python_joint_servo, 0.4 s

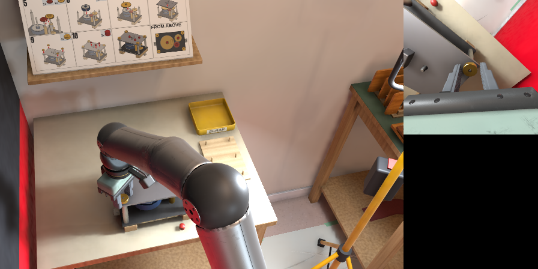R joints -4 25 -1 99 0 56 159, 552 35 156, 0 0 -100, -42 91 0, 34. Torso joints 532. Base. Camera -40 268 1100, 52 -41 -74, -56 -82 6
arm.servo_j([-0.077, 0.434, -0.011, 1.736, 0.004, 0.969, 2.771])
arm.gripper.move(0.034)
torso.move(0.532)
base.move(0.000, 0.000, 0.000)

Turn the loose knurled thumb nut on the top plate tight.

arm.servo_j([-0.061, 0.435, 0.006, 1.737, -0.004, 0.966, 2.693])
arm.gripper.move(0.039)
